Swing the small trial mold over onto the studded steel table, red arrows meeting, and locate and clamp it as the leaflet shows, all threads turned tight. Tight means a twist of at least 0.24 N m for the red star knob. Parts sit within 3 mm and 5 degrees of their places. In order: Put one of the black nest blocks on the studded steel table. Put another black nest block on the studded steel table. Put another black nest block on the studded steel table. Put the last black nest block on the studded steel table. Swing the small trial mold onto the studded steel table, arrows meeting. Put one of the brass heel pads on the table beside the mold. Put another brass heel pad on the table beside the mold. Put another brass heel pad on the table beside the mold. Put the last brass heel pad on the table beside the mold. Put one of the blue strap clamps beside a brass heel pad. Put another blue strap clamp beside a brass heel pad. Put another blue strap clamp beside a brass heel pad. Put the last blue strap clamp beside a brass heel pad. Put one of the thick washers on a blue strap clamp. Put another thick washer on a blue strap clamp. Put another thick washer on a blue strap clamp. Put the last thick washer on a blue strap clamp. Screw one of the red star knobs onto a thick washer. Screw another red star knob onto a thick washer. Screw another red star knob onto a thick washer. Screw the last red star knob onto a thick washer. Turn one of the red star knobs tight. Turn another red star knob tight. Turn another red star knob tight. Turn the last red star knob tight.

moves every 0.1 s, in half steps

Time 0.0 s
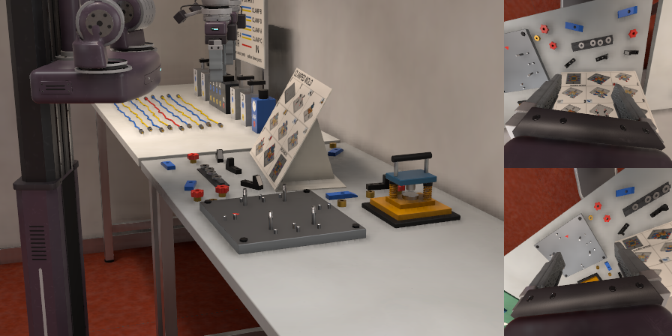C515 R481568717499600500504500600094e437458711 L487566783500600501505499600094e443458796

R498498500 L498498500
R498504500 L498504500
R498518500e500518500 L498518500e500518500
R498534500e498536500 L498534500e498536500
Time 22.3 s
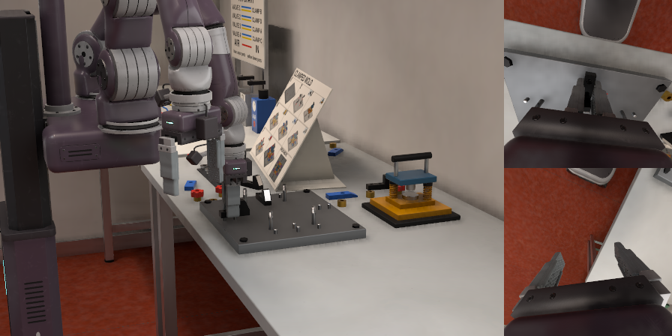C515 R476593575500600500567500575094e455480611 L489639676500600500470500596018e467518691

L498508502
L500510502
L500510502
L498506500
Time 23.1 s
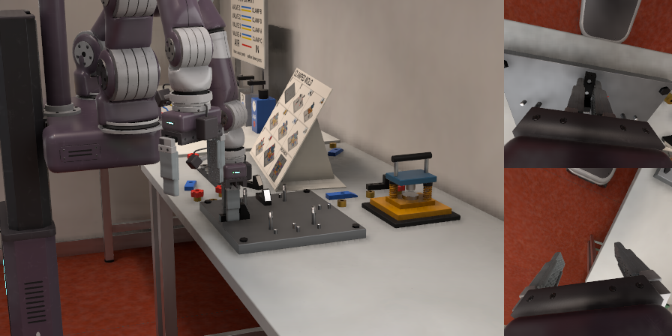C515 R476593575500600500567500575094e455480611 L489641676500600500470500596018e467519691

hold
hold
L500498500500500500513
hold
hold
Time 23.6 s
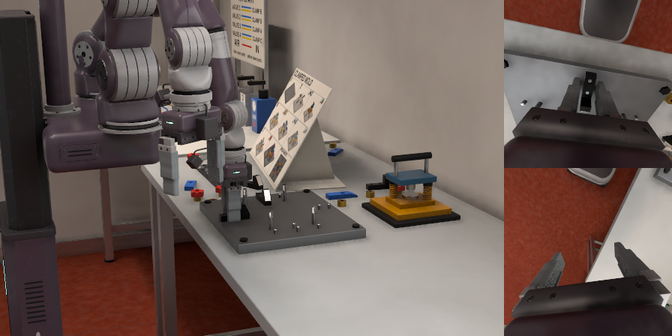C515 R476593575500600500567500575094e455480611 L489641676500600500470500596031e467519691

hold
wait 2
L498486502
L498456502
L500432516500504498500
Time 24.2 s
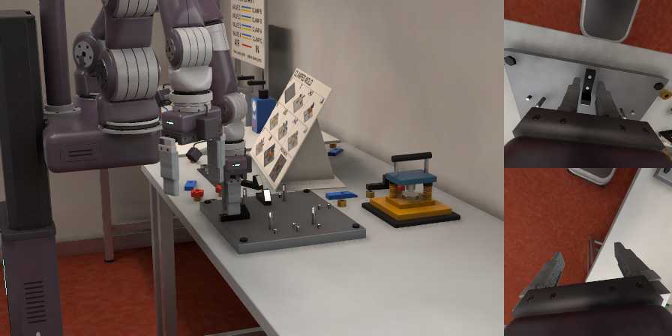C515 R476593575500600500567500575094e455480611 L489635676500600499471501596031e466516692

L502430551502516498500
L506446587502530500511
L509476614500540500500
L512500630502546500500
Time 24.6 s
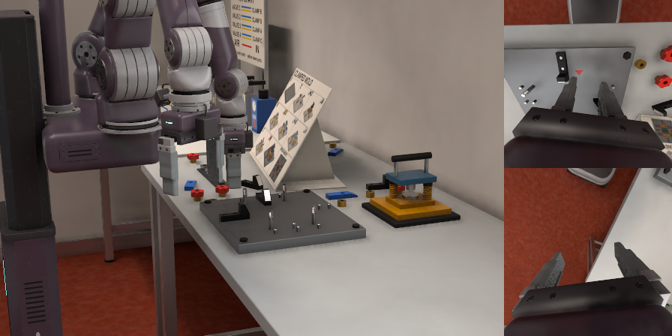C515 R476593575500600500567500575094e455480611 L491626695501600499494501600042e464505704

L511510634502548500500
L509512634502548500500
L509512636504548500500
L509512634504548500500
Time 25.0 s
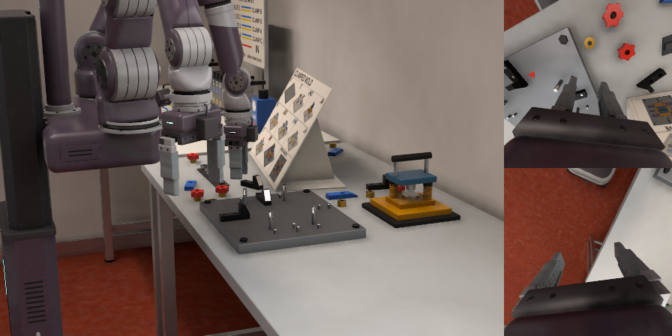C515 R476593575500600500567500575094e455480611 L494629723500600499529501596042e469506723

L509512636502548498500
L509512634502546498500
L507512632504546500500
L507512619504542500500
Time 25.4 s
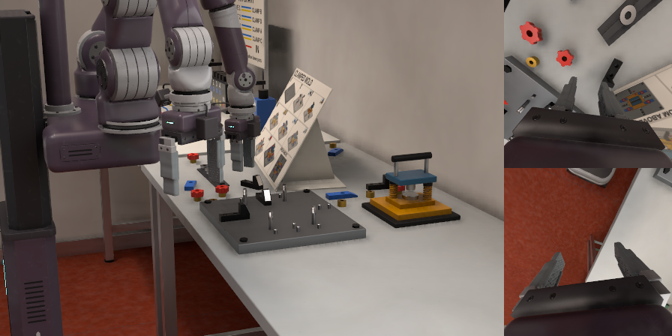C515 R476593575500600500567500575094e455481611 L496631751500600498560501580042e470510742

L505510597504534498500
L503506567502522498500
L500502534502512500500
hold
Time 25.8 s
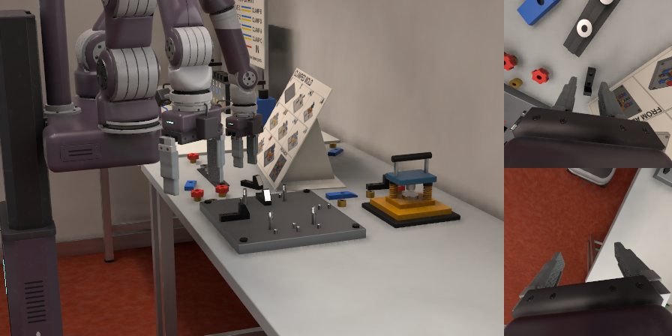C515 R476593575500600500567500575094e455481611 L497633762500600499571501571042e469512752

hold
L500520502
L501542506502502500500
L501552506
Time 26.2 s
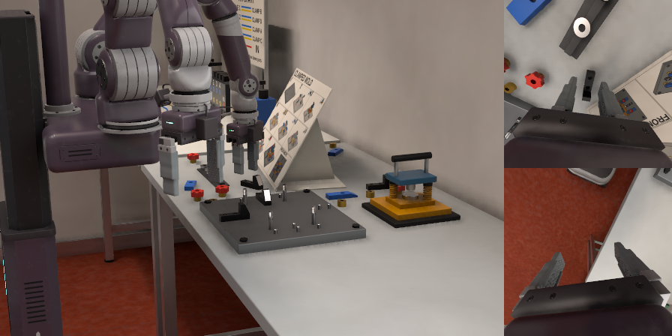C515 R476593575500600500567500575094e455481611 L497637763500600500571500571042e471516753

L500550504502502498500
L500538502
L498526502
L498512502
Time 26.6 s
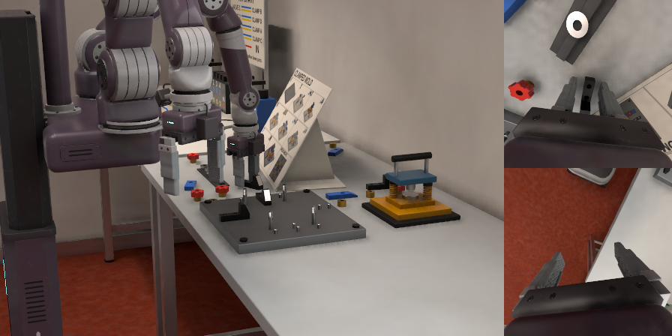C515 R476593575500600500567500575094e455481611 L498646763500600501572499570042e474524754

hold
hold
L498498500500500500460
L498498500500500500460
L498498500500500500460
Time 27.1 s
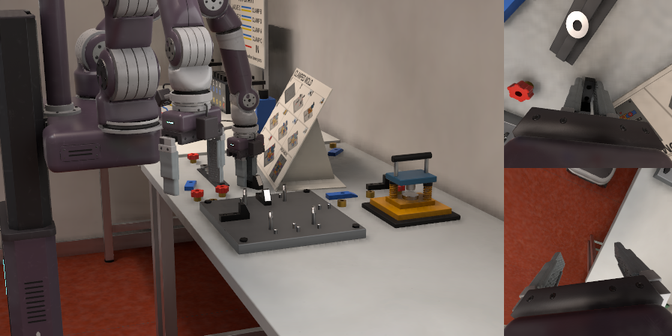C515 R476593575500600500567500575094e455481611 L498646763500600501572499570018e475524754

hold
hold
hold
L500470500
L500440496498496500500
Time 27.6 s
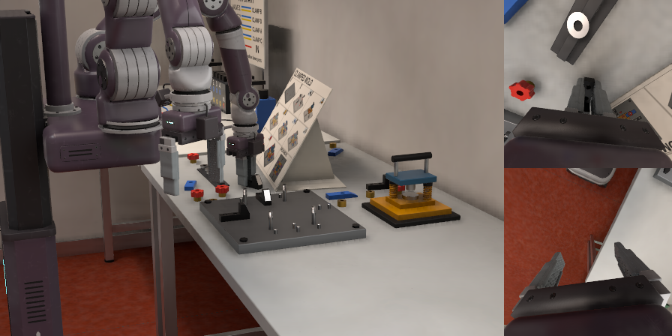C515 R476593575500600500567500575094e455481611 L498644763500600501572499570018e474522753

L505424474498482500500
L510424447498462500500
L518448415498442502500
L524476394498426502500
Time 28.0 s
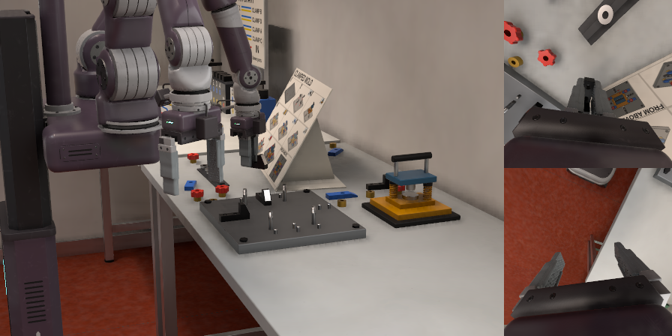C515 R476593575500600500567500575094e455481611 L500630753500600501551499586018e471510744

L527490382498418500500
L528494380498416500500
L527494382496416500500
L528496380496414500500
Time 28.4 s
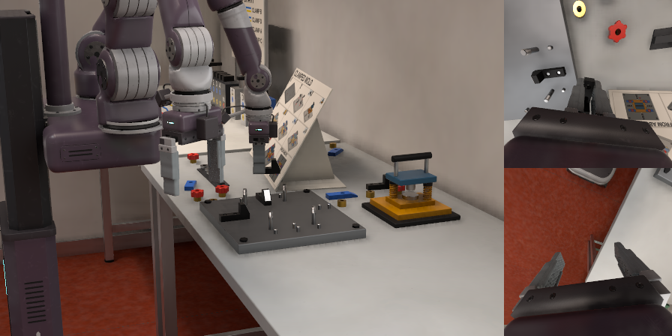C515 R476593575500600500567500575094e455480611 L506628728500600502492498600018e473510727

L528496380496416498500
L526494380496416500500
L526494380496414500500
L527496382498416500500
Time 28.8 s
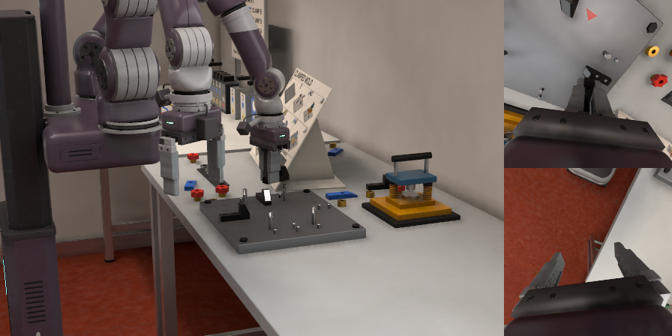C515 R476593575500600500567500575094e455480611 L512628702500600501435499576018e474513712

L528496380498416500500
L528496380498416498500
L528496378498416498500
L526498380498416500500
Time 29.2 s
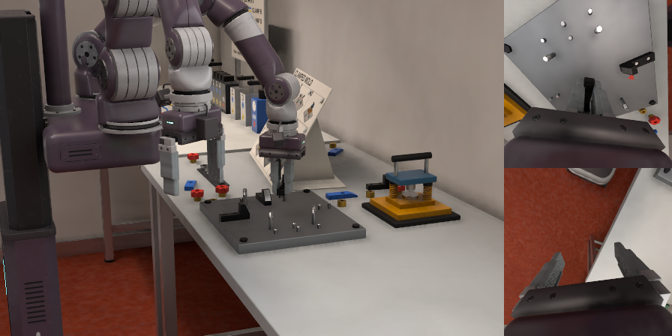C515 R476593575500600500567500575094e455480611 L518627680500600502405499532018e475521698

L525504386496420500500
L523514400498428498500
L514532431498450498500
L506544464498474498500
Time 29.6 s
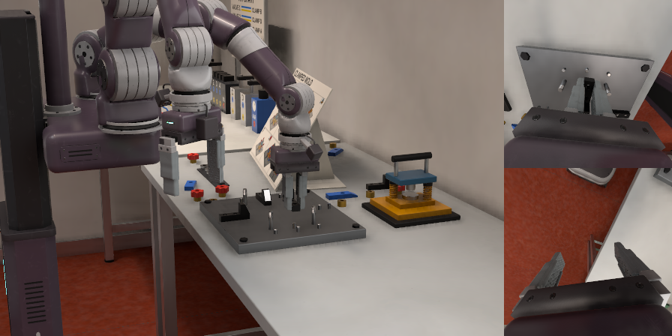C515 R476593575500600500567500575094e455480611 L523630656499600501403500475018e476534687

L501530488498490498500
L500510498498496500500
hold
hold
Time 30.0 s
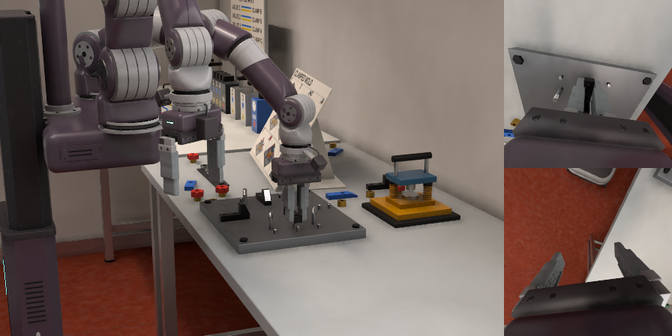C515 R476593575500600500567500575094e455480611 L524634655499600500404500470018e476538686

hold
L500502502
L502506504
L504508504
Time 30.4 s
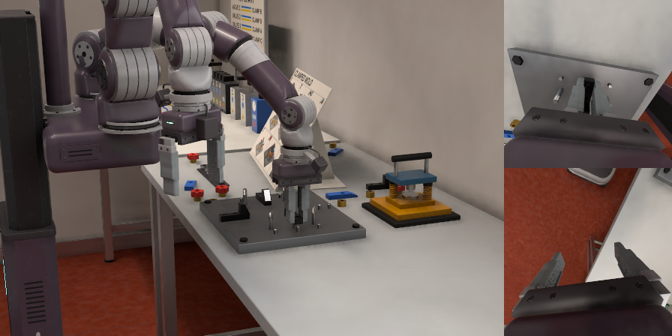C515 R476593575500600500567500575094e455480611 L524636655499600500404499470018e477539686

L502508504500498498500
L500508502
L498508502
L498508502
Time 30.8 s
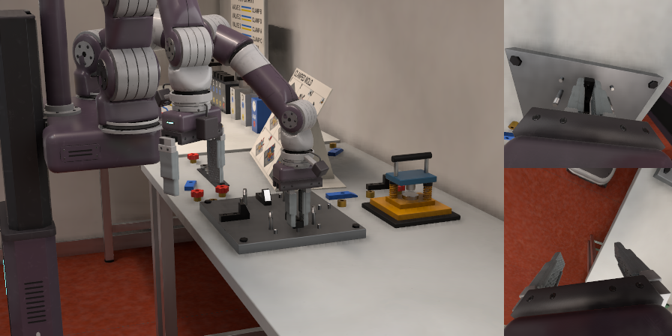C515 R476593575500600500567500575094e455480611 L525638655500600500405500470018e477541686

L498510502
L498510502
L498510500
L498508502
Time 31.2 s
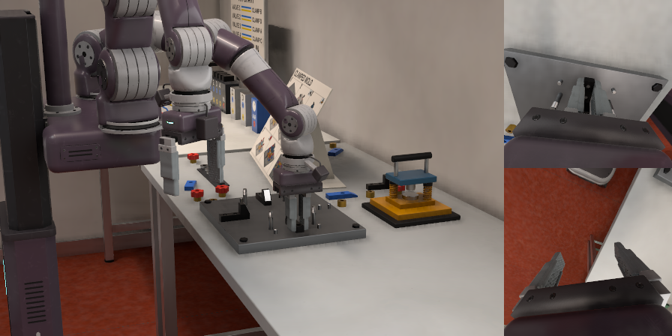C515 R476593575500600500567500575094e455480611 L525640655500600500405500470018e477543686

L498508502
hold
L498498502
hold
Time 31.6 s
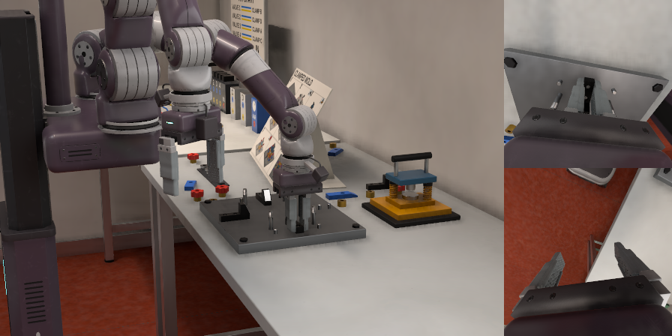C515 R476593575500600500567500575094e455480611 L525640655500600500405500470018e477543686

hold
hold
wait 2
L498498502500500500513
hold
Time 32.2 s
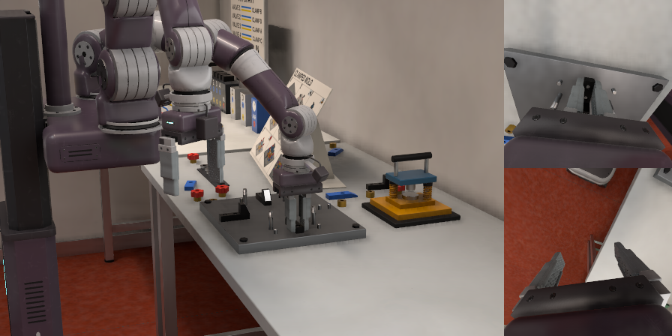C515 R476593575500600500567500575094e455480611 L525640655500600501405500470031e477543686

hold
hold
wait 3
L498478504
L499450506498498500500
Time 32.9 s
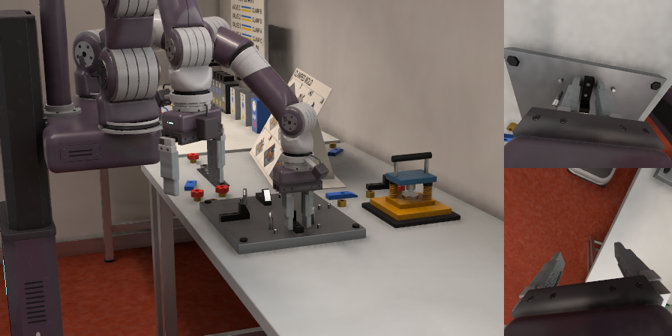C515 R476593575500600500567500575094e455480611 L525639655500600500405500470031e477542686

L505436529498486500500
L511440566500468502511
L519462599500454502500
L523490615500446500500
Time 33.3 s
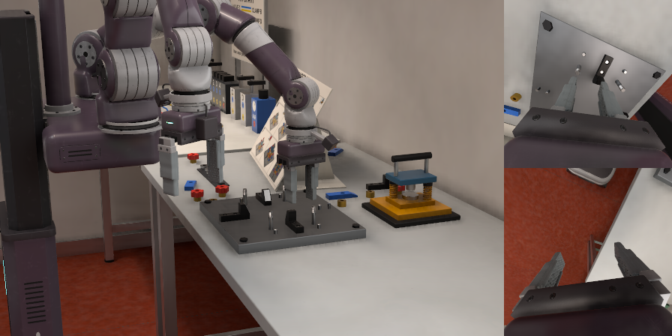C515 R476593575500600500567500575094e455480611 L528628670500600499416500446042e478530694

L523506621502442500500
L521510617502444502500
L519510601502452502500
L515508578502462500500
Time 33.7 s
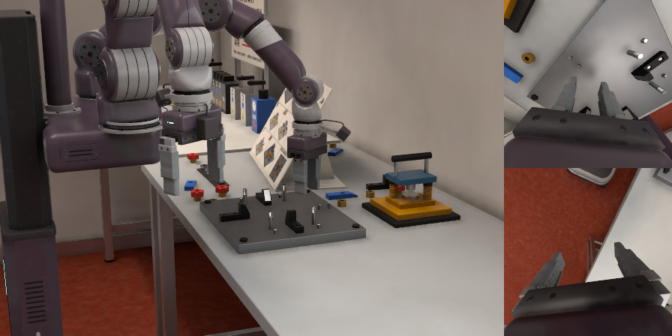C515 R476593575500600500567500575094e455480611 L533630693499600499442499419042e482528707

L509504549502478498500
L502502522
L497500506500498500500
hold
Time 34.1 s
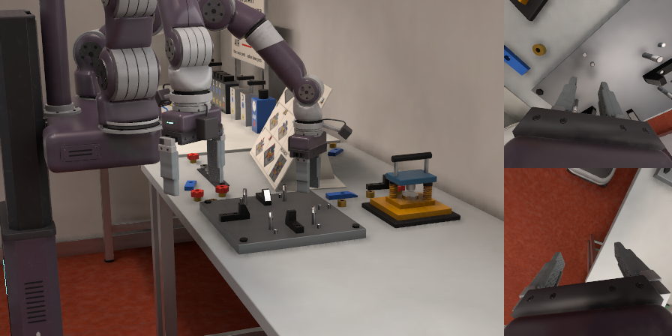C515 R476593575500600500567500575094e455480611 L534631697500600499448499415042e483528711

hold
hold
B502497500
B508490500
B517481500
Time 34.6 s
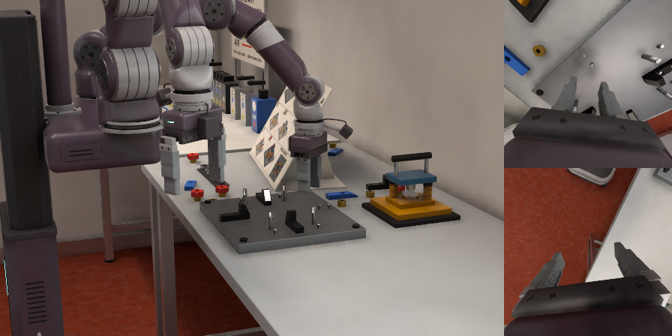C515 R477593574500600500567500575094e457480610 L535630697500600499448499415042e485528709

B525472500
B532464500
L506502499 B537458501
B541454501
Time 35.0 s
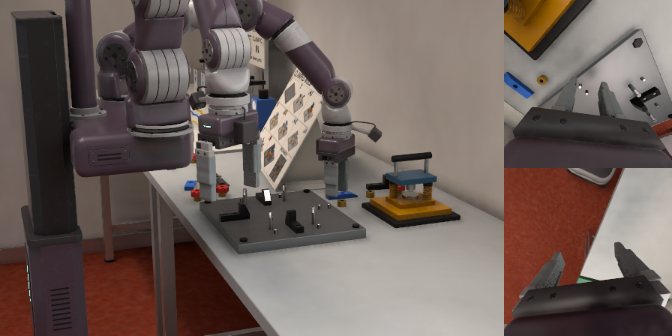C515 R494593564500600500567500575094e474481600 L552631687500600499448499415042e501528700

B543451501
B543451500
B541453500
B537457500
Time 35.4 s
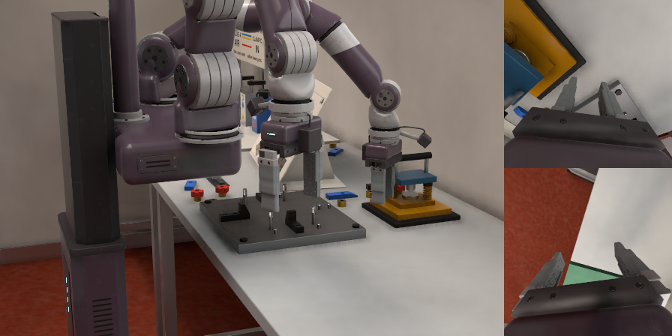C515 R519594550499600500566500575094e498480587 L576631673499600500448499415042e525528686

B532463501
B526472501
B518480500
B509489500
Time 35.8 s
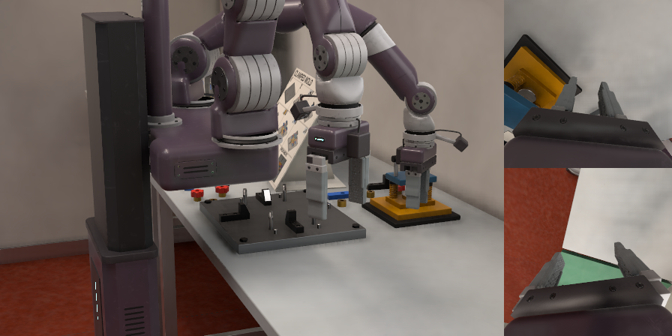C515 R534594542499600500566500575094e512480578 L591631664499600499448499415042e540528678

hold
hold
hold
hold
